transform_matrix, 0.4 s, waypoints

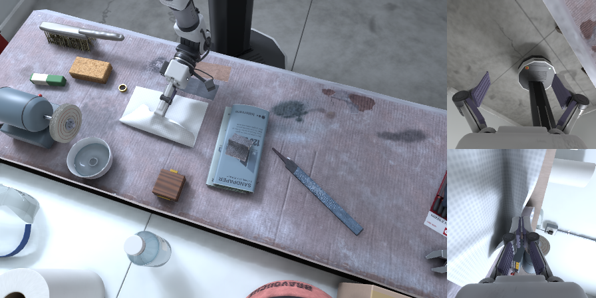R 515 -549 956, 56 -77 -31, 31 -15 94, 2. L 680 247 1177, 0 0 -100, 0 -100 0, 96. Camera 956 -575 1664, -35 16 -92, 45 89 -1
right matrix: 0.769 0.309 0.559 0.515 0.620 -0.151 -0.770 -0.549 -0.154 0.939 -0.308 0.956; gripper: 0.002
left matrix: 1.000 0.000 -0.002 0.680 0.000 -1.000 0.001 0.247 -0.002 -0.001 -1.000 1.177; gripper: 0.096

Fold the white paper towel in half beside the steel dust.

right matrix: 0.784 0.238 0.573 0.506 0.618 -0.220 -0.754 -0.551 -0.054 0.946 -0.320 0.941; gripper: 0.000
left matrix: 1.000 0.000 -0.001 0.680 0.000 -1.000 0.000 0.247 -0.001 0.000 -1.000 1.177
